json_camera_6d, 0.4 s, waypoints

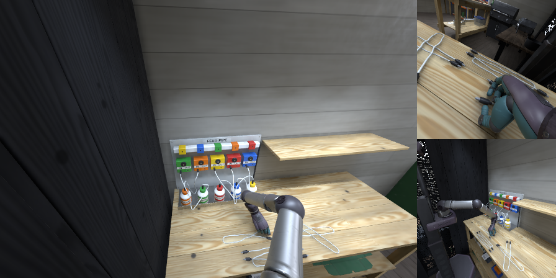R 355 569 885, 32 79 53, 28 46 -85, 13, tips 17 27 106, 17 67 108, 6 43 74, -10 41 66, -21 39 59. Base. Camera 925, 0 -88 -47
{"arm": {"position": [0.355, 0.569, 0.885], "rotation": [0.907, -0.415, 0.073, 0.277, 0.456, -0.846], "gripper": 0.013, "thumb": [0.017, 0.027, 0.106], "index": [0.017, 0.067, 0.108], "middle": [0.006, 0.043, 0.074], "ring": [-0.010, 0.041, 0.066], "little": [-0.021, 0.039, 0.059]}, "base": [0.000, 0.000, 0.000]}

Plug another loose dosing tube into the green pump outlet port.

{"arm": {"position": [0.356, 0.573, 0.888], "rotation": [0.906, -0.416, 0.075, 0.279, 0.456, -0.845], "gripper": 0.012, "thumb": [0.017, 0.028, 0.106], "index": [0.017, 0.066, 0.108], "middle": [0.006, 0.043, 0.074], "ring": [-0.010, 0.041, 0.066], "little": [-0.021, 0.039, 0.059]}, "base": [0.000, 0.000, 0.000]}
